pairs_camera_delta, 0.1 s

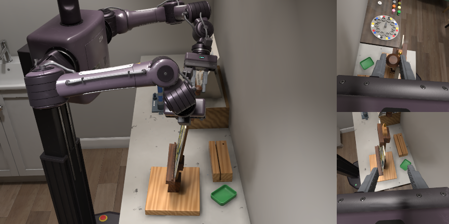R 63 12 1169, 17 23 96, 98 3 -18, 60. L 104 -81 1366, -9 98 -15, -99 -10 -7, 26. Base. Camera 1161, -4 -83 -55

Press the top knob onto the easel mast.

R: position x=-1 y=+0 z=+0 rotation rx=-0.1 ry=+0.0 rz=+0.0 | L: position x=-12 y=+6 z=-26 rotation rx=+1.4 ry=+2.4 rz=+2.7 grip=-26 | base forward=+0 left=+0 turn_left=+0.0
